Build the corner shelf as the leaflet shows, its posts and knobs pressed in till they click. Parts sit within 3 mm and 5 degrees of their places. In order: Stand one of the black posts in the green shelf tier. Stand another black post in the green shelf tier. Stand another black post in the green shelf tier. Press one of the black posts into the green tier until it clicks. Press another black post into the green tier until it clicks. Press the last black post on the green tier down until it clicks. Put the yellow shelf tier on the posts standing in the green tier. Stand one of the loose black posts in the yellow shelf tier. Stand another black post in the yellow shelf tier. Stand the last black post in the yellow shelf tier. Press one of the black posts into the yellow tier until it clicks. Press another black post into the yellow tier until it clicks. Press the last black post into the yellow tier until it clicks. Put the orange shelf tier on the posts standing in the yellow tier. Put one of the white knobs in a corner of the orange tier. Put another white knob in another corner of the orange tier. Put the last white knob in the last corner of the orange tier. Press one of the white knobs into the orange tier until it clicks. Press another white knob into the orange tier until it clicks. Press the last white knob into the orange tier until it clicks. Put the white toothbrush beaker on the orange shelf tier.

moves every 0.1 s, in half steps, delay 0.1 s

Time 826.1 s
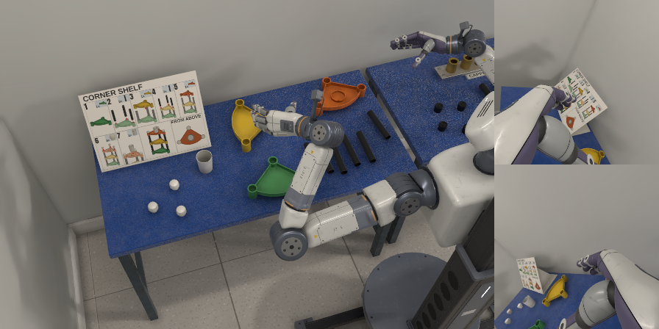C554 R624814588415534459455496589096t515488623i521606624m504606625r487607622l472604602e731853554 L512791512486545588599503514096t515512623i521394624m504394625r487393622l472396602e519834427

hold
R500496500 L500496500
R500488500e500488500 L500488500e500488500
R500474500e500474500 L500476500e500474500
R500462500e500462500 L500462500e500462500
R500454500e498456501 L500452500e498454501
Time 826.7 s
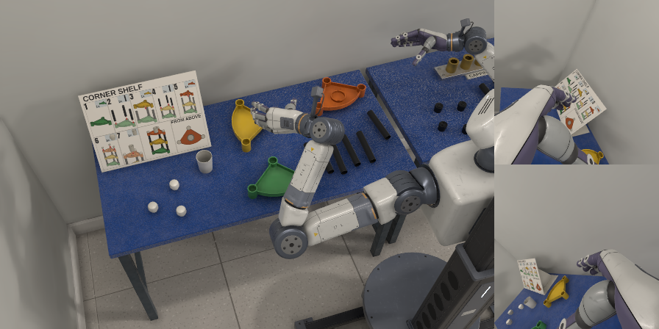C554 R624810588415534459455496589096t515488623i521606624m504606625r487607622l472604602e731850554 L512787513486545588599503514096t515512623i521394624m504394625r487393622l472396602e519831427

R500448500e498450504 L500446500e497448502
R500454500e498456501 L500456500e498456501
R500456500e500458500 L500458500e500458500
R500458500e500458500 L500456500e500458500
R500460500e502458499 L500458500e500460500
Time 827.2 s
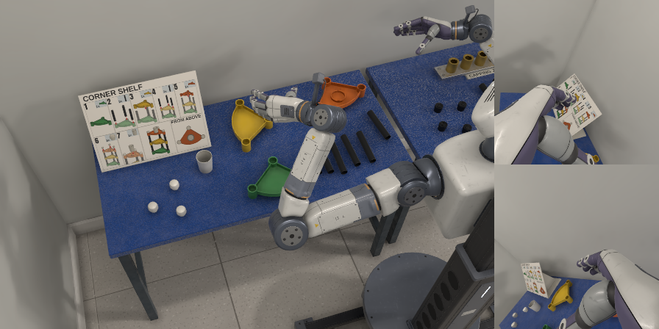C554 R624797588415534459455496589096t515488623i521606624m504606625r487607622l472604602e730839555 L512774513486545588599503514096t515512623i521394624m504394625r487393622l472396602e519819427

R500458500e500456500 L500456500e500456500
R500458500e500458500 L500458500e502458499
R500458500e500458500 L500460500e500460500
R500460500e500460500 L500460500e500460500
R500460500e500460500 L500460500e500460500
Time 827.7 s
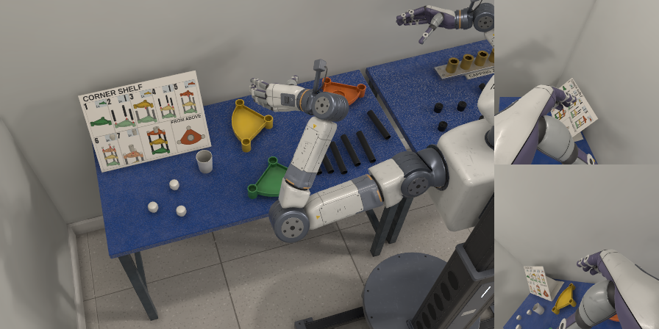C554 R624786588415534459455496589096t515488623i521606624m504606625r487607622l472604602e730827555 L512763512486545588599503514096t515512623i521394624m504394625r487393622l472396602e519808427

R500460500e500460500 L500460500e500460500
R500460500e500460500 L500460500e500460500
R500460500e500460500 L500460500e500460500
R500462500e502462499 L500462500e502462499
R500468500e502464496 L500468500e502466496
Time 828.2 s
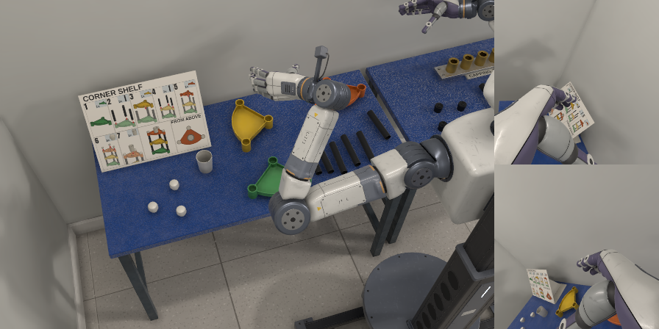C554 R624775588415534459455496589096t515488623i521606624m504606625r487607622l472604602e730817555 L512753512486545588599503514096t515512623i521394624m504394625r487393622l472396602e519797427

R500480500e502474496 L500480500e504478495
L500492500
hold
hold
L500498500
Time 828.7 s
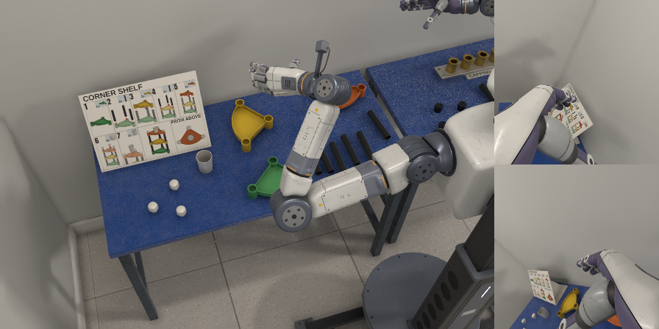C554 R624772588415534459455496589096t515488623i521606624m504606625r487607622l472604602e731812554 L512749513486545588599503514096t515512623i521394624m504394625r487393622l472396602e519793426

hold
B500501501
B500508505
B500519512
B499533520
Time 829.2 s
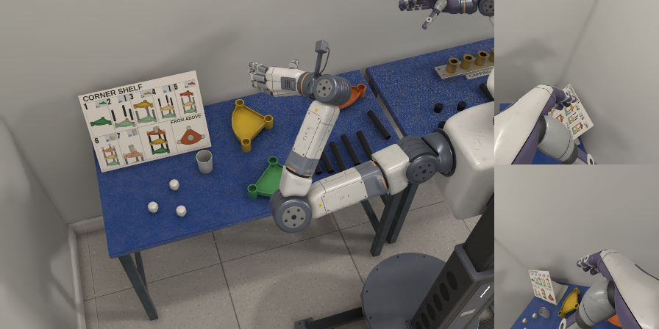C554 R622772588415533458455496589096t515488623i521606624m504606625r487607622l472604602e729811554 L511748511485545588599503515096t515512623i521394624m504394625r487393622l472396602e518793426

B499545528
B501555535
B503561539
B504565541
B505566541
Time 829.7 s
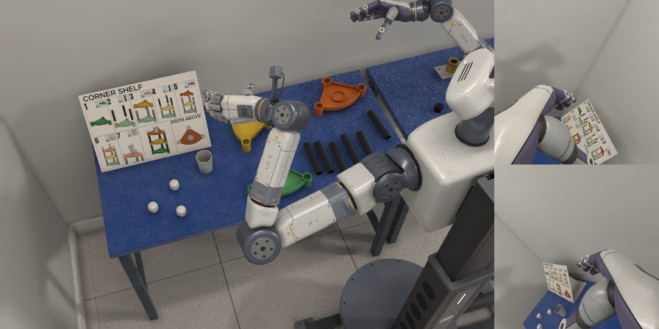C554 R579772575421534449444496583096t515488623i521606624m504606625r487607622l472604602e695811555 L478749486475545586596503527096t515512623i521394624m504394625r487393622l472396602e498793405

B507562539
B509557536
B509549532
B508538525
B506526518
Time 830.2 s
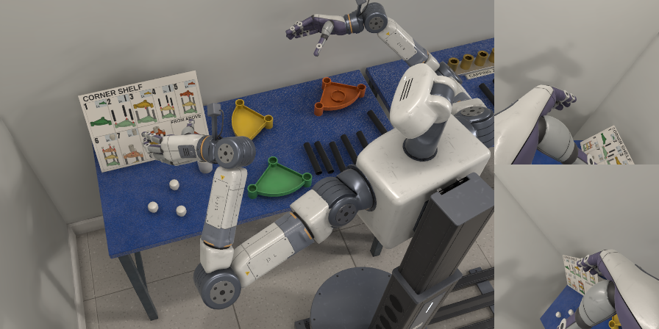C554 R531772558429534439434496575096t515488623i521606624m504606625r487607622l472604602e648811553 L443749457464545582592503539096t515512623i521394624m504394625r487393622l472396602e474793377

B503513509
hold
R510498503
hold
hold
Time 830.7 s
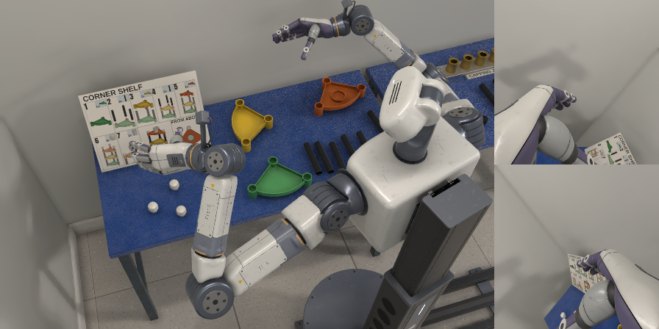C554 R525772556430534437432496573096t515488623i521606624m504606625r487607622l472604602e637811553 L439749452462544581591503541096t515512623i521394624m504394625r487393622l472396602e469793371

hold
hold
hold
hold
E497500
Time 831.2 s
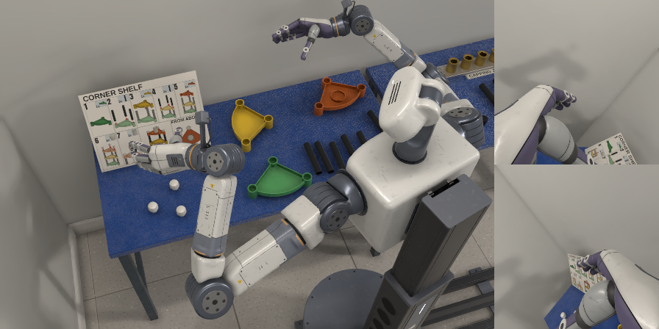C554 R525772555430534437432496573096t515488623i521606624m504606625r487607622l472604602e637811553 L438749452462545581591503541096t515512623i521394624m504394625r487393622l472396602e469793371

E479503
E449508
E415513
E391516
E385517
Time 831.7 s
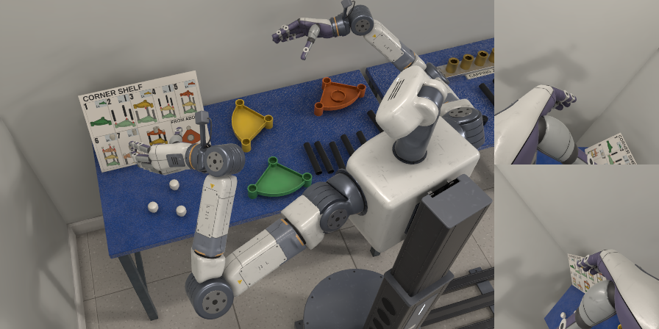C554 R525772555430534437432496573096t515488623i521606624m504606625r487607622l472604602e637811553 L438749452462545581591503541096t515512623i521394624m504394625r487393622l472396602e469793371

E399515
E430511
hold
hold
hold
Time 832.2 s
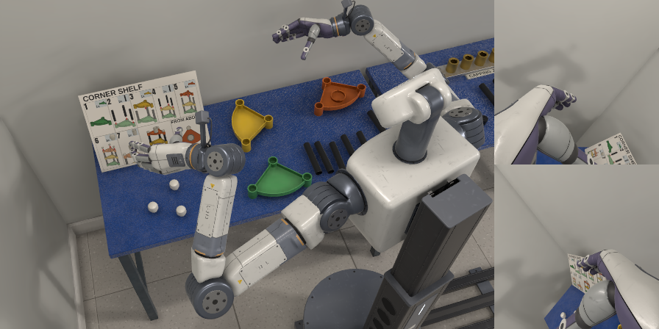C554 R525772555430534437432496573096t515488623i521606624m504606625r487607622l472604602e637811553 L438749452462545581591503541096t515512623i521394624m504394625r487393622l472396602e469793371

hold
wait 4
Ri501500500r500487501l500497502
Ri502500500m501500500r500460494l502476507
Ri502500500m502500500r502440468l506444494
Rm502500500r503451451l507440465
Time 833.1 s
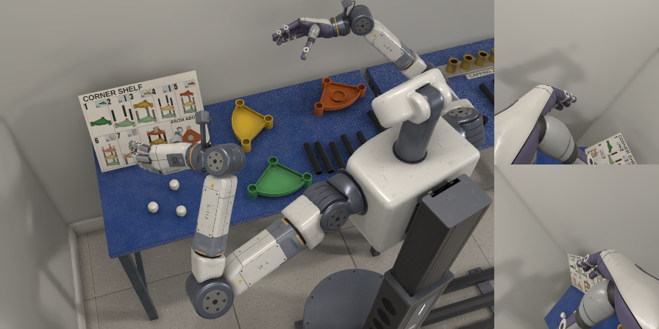C554 R525772556430534437432496573096t515488623i522605624m504606625r487588622l472596606e637811553 L438749452462545581591503541096t515512623i521394624m504394625r487393622l472396602e469793371

Rr503478455l504465454
Rl501493468
Rl500501487
Rt500502501i500497501m500498500r500500497l501501495
R499498497496498502500t500512501i500485501m500488500
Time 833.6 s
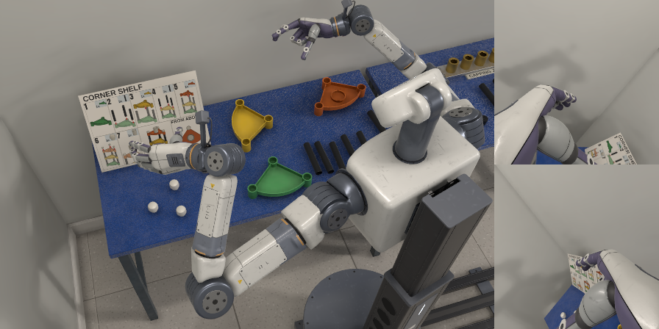C554 R525772556430534437432496573096t515488623i523606624m506606625r490540567l478539562e637811553 L438749452462545581591503541096t515512623i521394624m504394625r487393622l472396602e469793371

R503494492487498506500t500511501m500488500
R503490483474494512500t500513500i501489500m500488500
R506484475461492518500t500512500i501490500m500488500
R507480474451490522500t500513500i500489500m500488500
R509478475447488524500t500514500i500489500m500488500
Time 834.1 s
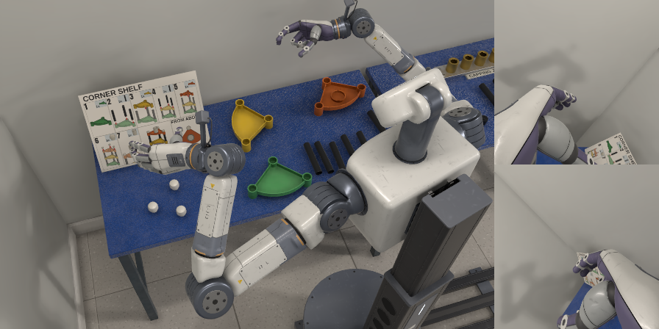C554 R525769552431517430430503571069t515505624i524587626m506590625r490540566l479539560e636816551 L438749452462545581591503541096t515512623i521394624m504394625r487393622l472396602e469793371

R511476479445488524500t500512500i500494500m500488500
R515476483441488522500t500503500i500495500m500495500
R518474490442488521500t500502500i500496500m500496500
R518476497442488521500i500498500
R520480503442488521500t501513498i499493499m500492498r500501498l500500498
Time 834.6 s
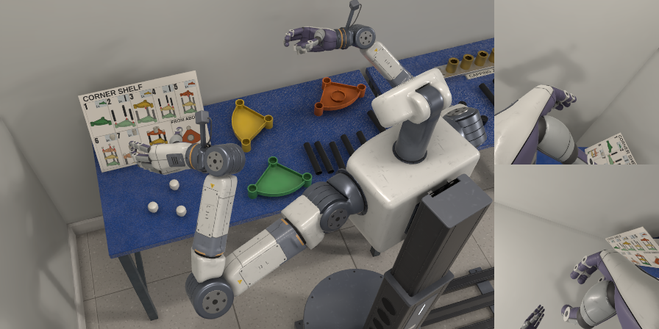C554 R529761547440466428420521557043t515518624i524575626m506575625r490540566l479539560e634828543 L438749452462545581591503541096t515512623i521394624m504394625r487393622l472396602e469793371

R521482508442488518500t500502500i500498500m500499500r499500500l500500499
R524486515443488516500i500501500r500500501
R523490516446490516500l500500501
R524496522446490516500
R525500528443490516500
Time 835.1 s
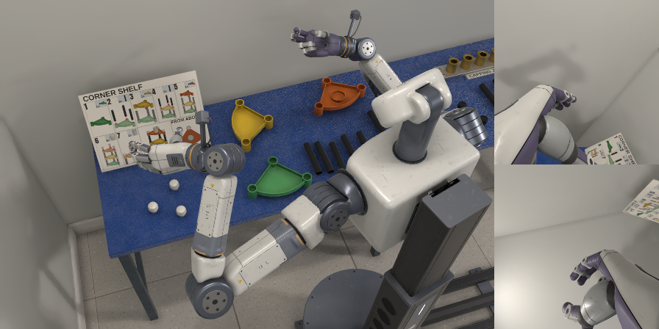C554 R536755551455425451411531534037t515521624i524573626m506573625r490540566l479539559e633838533 L438749452462545581591503541096t515512623i521394624m504394625r487393622l472396602e469793371

R526506535441490515500
R524512536441490515500
R524522541440490512500
R525532544439492511500
R526546549438494509500
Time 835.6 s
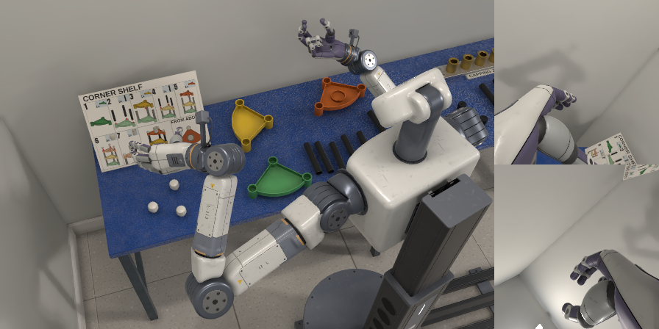C554 R543756561469405494405531509038t515520624i524574626m506573625r490540566l479539560e634846525 L438749452462545581591503541096t515512623i521394624m504394625r487393622l472396602e469793371

R527558555436496508500
R528570557438500501500
R528580557438504497500
R526592554441508492500
R522602549442510487500
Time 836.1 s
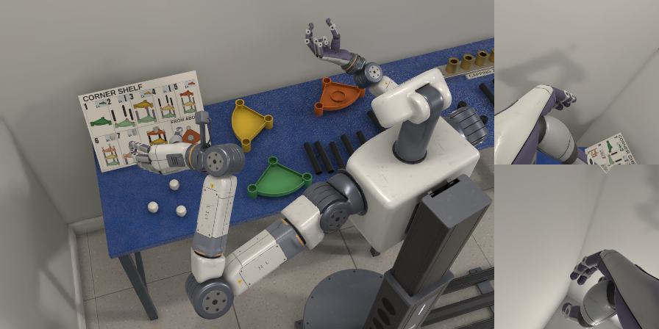C554 R550773577472416546404527491038t515520624i524574626m506573625r490540566l479539560e653842526 L438749452462545581591503541096t515512623i521394624m504394625r487393622l472396602e469793371

R512604533441506485500
R504602517440502486500
R497596501439500492500
R499594490437498496500
R505594484437500499500
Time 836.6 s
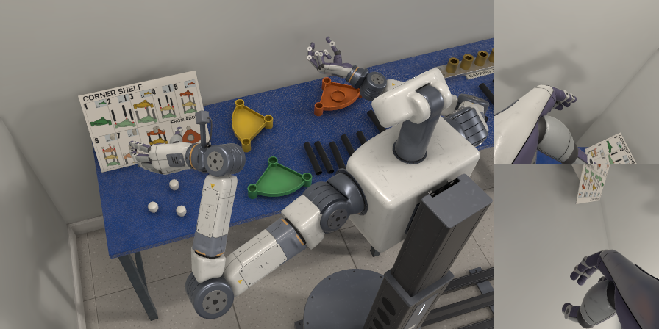C554 R552801586468454583407529480038t515520624i524574626m506573625r490540566l479539560e669827535 L438749452462545581591503541096t515512623i521394624m504394625r487393622l472396602e469793371

R512596481439502500500
R518600476439506500500
R522598472439506500500
R524596465440506498500
R524590461444508496500
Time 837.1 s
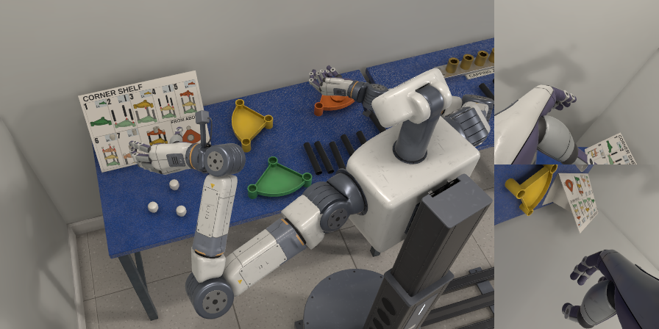C554 R556828581470506595406515469038t515520624i524574626m506573625r490540566l479539560e674826533 L438749452462545581591503541096t515512623i521394624m504394625r487393622l472396602e469793371

R525590452442508495500
R526590443440508494500
R530588436441506492500
R532584430443506490500
R533580424443506490500
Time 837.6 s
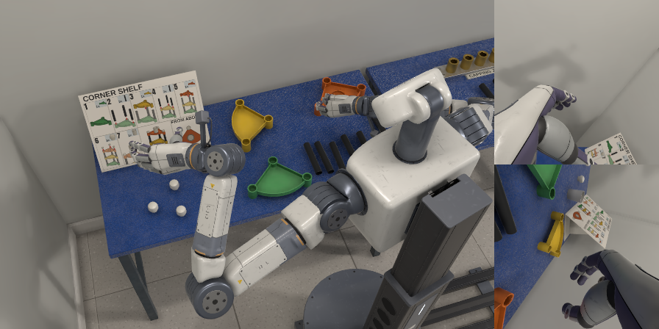C554 R563854567478555581404504471038t515520624i524574626m506573625r490540566l479539560e678825530 L438749452462545581591503541096t515512623i521394624m504394625r487393622l472396602e469793371

R535576418444508488500
R534572420446506488500
R530568425452504489500
R525568445465502492500
R517566466477502495500
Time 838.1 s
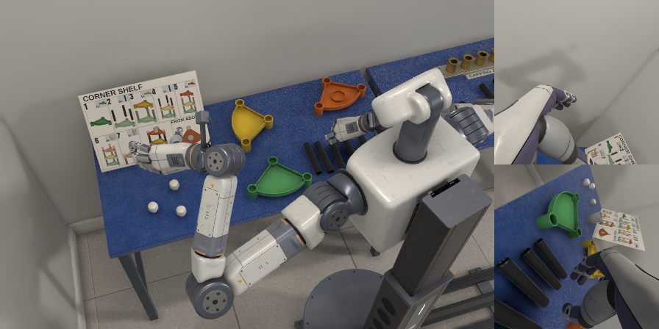C554 R572875545488588546403500476038t515520624i524574626m506573625r490540566l479539560e682824528 L438749452462545581591503541096t515512623i521394624m504394625r487393622l472396602e469793371

R508552484
R501536494
R498520499
R498506499500500500500
R500500500
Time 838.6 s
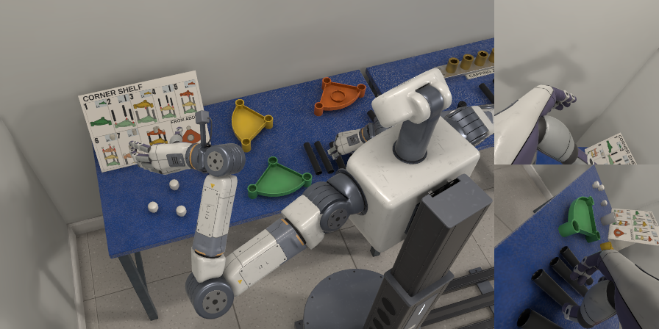C554 R575887539491592537403500476038t515520624i524574626m506573625r490540566l479539560e682827525 L438749452462545581591503541096t515512623i521394624m504394625r487393622l472396602e469793371

hold
hold
R499510509500502500500
R498524515500504500500
R497538520500504500500
R496546521t500503500i500497500m500497500
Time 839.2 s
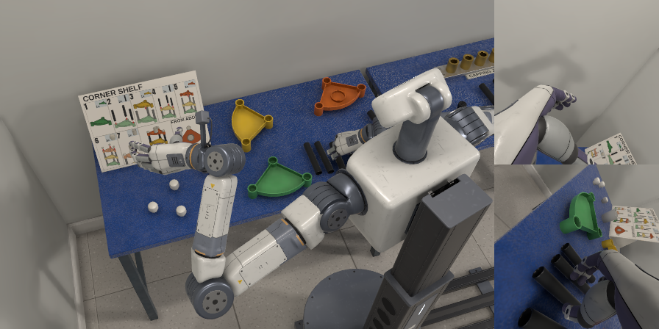C554 R574891541492592537402500478038t515520624i524574626m506573625r490540566l479539560e682828525 L438749452462545581591503541096t515512623i521394624m504394625r487393622l472396602e469793371

R496542518t500506500i500495500m500495500
R497530512i500495500m500495500
R499516506t500505500i500494500m500495500
Rt500504500i500494500m500495500
Rt500504500i500494500m500495500
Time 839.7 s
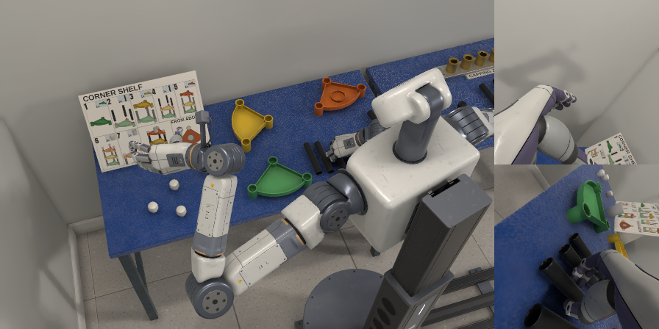C554 R574899545492592537402500479025t515527624i524567626m506567625r490540566l479539560e679831525 L438749452462545581591503541096t515512623i521394624m504394625r487393622l472396602e469792371

Rt500499500i500497500m500495500
Rt500506499i500497499m500498499r500500499
Rt501515496i499494498m500495497r500500497l500500498
R502492501t502523493i499491497m500492496
R500482500t502522493i498490497r500500497l501500497
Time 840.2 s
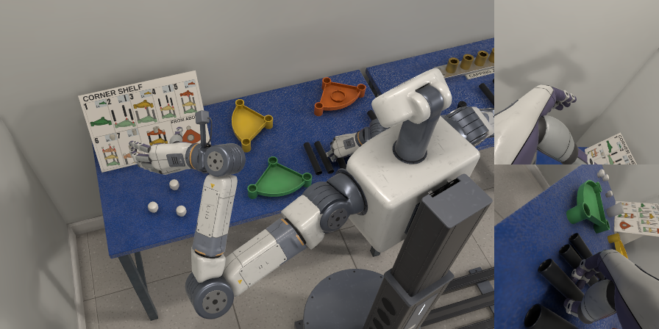C554 R574898545492592537402500479020t515529624i524564626m506564625r490540564l479539559e679831525 L438749452462545581591503541096t515512623i521394624m504394625r487393622l472396602e469793371

R496466500497502501500t502522493i498489497m499490496r500500497
R489450495492506502500r500500497l501501498
R473434490480510506500i499488496r500500497l500500498
R454422483469516509500r500500497l500500498
R434418478458522511500
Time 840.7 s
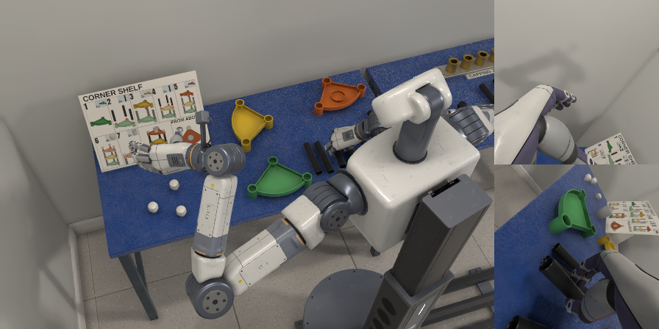C554 R570886543491595528401495484019t515529624i524563626m506564625r491540560l479540555e679828527 L438749452462545581591503541096t515512623i521394624m504394625r487393622l472396602e469793371

R421422472449526513500m500490496r499501498l500501498
R411424468446526516500
R405430467444528517500
R405442464447528517500r500501498l500501498
R406454465448526515500
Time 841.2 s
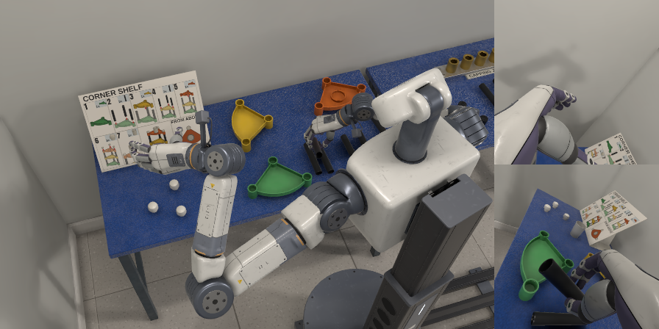C554 R547867534479597486403481514019t515529624i524563625m506564625r490541558l478541553e664834531 L438749452462545581591503541096t515512623i521394624m504394625r487393622l472396602e469792371

R405462464448526515500
R399468461447528517500r500502499
R396480459447528517500
R394490455447528517500
R396506454448526515500
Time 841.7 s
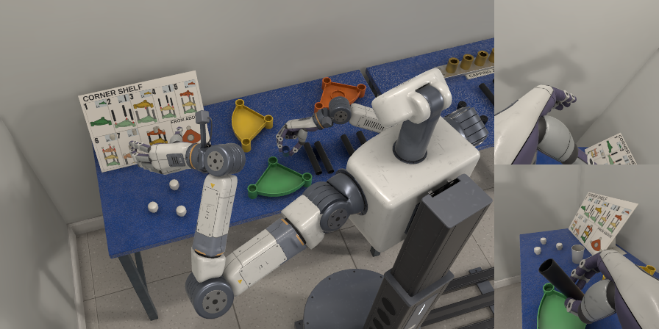C554 R520858522459577450413483546019t515529624i524563625m506564625r490543556l478542551e642846524 L438749452462545581591503541096t515512623i521394624m504394625r487393622l472396602e469792371

R399522454448526515500e428536434
R413534458454526514500e446522450
R432542462462522512500e460518454
R455538474473516509500t504522492
R475530484482510506500
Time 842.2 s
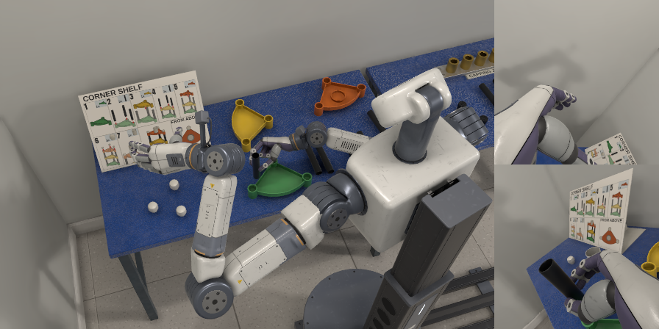C554 R497863511440546435426497567019t515529624i524563625m506564625r490543555l478542551e625853510 L438749452462545581591503541096t515512623i521394624m504394625r487393622l472396602e469792371

R488516493492506502500
R497508498497502501500
hold
hold
R500506500
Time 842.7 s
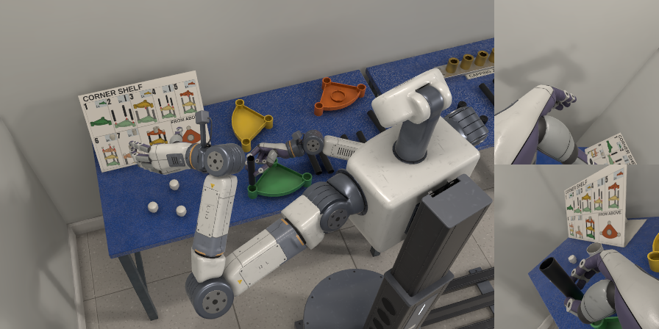C554 R494866509437541435428500570019t516530624i525564626m506564625r490543555l478542551e623855506 L438749452462545581591503541096t515512623i521394624m504394625r487393622l472396602e469792371

R500514500
R502524501501500498500
R502530501
R502530501
R499526502
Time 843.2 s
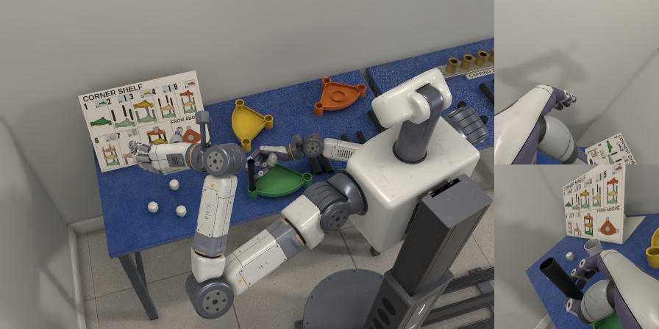C554 R494871509437542435428500570019t516530624i525564626m506564625r490543555l478542551e623855506 L438749452462545581591503541096t515512623i521394624m504394625r487393622l472396602e469793371

R500522500t502521493i497488496
R500518500
R500514500
R500510500
R502510501501500498500
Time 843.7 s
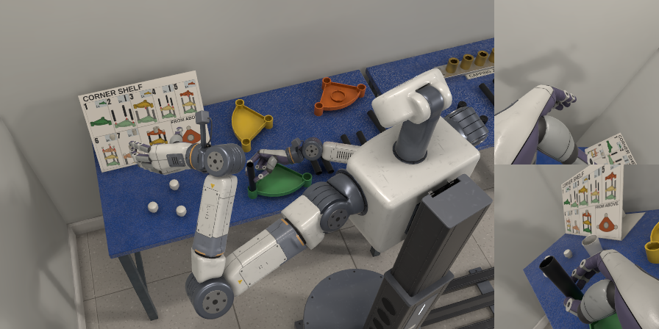C554 R494875509437542435428500570019t517530624i523564626m506563625r490543555l478542551e623855506 L438749452462545581591503541096t515512623i521394624m504394625r487393622l472396602e469792371

hold
hold
R503508499
hold
R503504499t499521493
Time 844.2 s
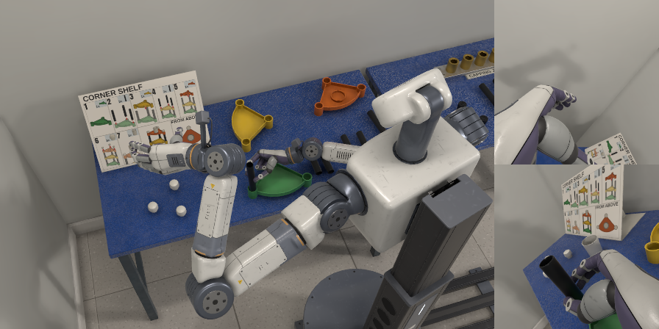C554 R494875509437542435428500570019t517530624i523564626m506563625r490543555l478542551e623855506 L438749452462545581591503541096t515512623i521394624m504394625r487393622l472396602e469793371

R502500501
R500492500501496498500
R499484502500492500500
R496480502500484500500
R496482502500474500500
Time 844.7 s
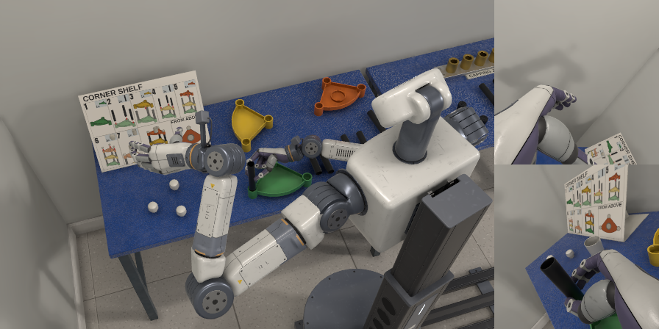C554 R494873509439542433426500567019t515530624i523564625m506564625r490543555l478542551e622854508 L438749452462545581591503541096t515512623i521394624m504394625r487393622l472396602e469793371

R494480506500464500500
R494480506500460500500
R493480503500460500500
R493480503500462500500
R494484501500470500500
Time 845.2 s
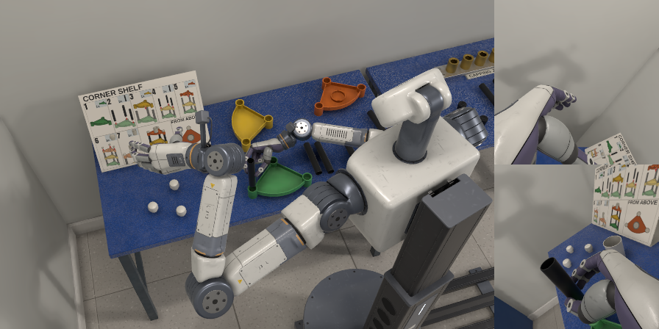C554 R494868510464543417408500540019t515530624i523564625m506564625r490543555l478542551e614846519 L438749452462545581591503541096t515512623i521394624m504394625r487393622l472396602e469792371

R497490501500480500500
hold
hold
R500500500
hold
hold
